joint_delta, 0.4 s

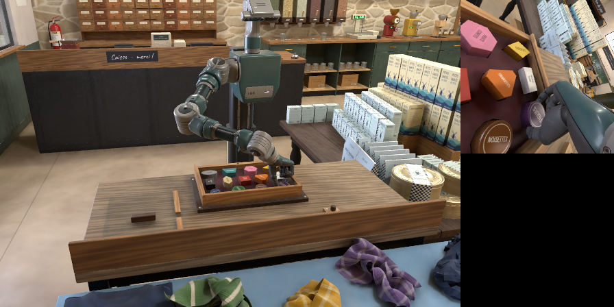R joints 64 36 -75 80 108 -70 -97, 538 -42 40, 22 17 -96, -58 82 1, 31, tips 12 15 124, 16 77 125, 6 45 63, -10 43 56, -22 42 51. Torso joints 743. Base. Camera 1646 -576 699, -88 26 -40, 28 96 1

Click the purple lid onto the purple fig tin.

R507503503509498492512486t509543486i505457484m500499500r500500500l501499501 B500500500
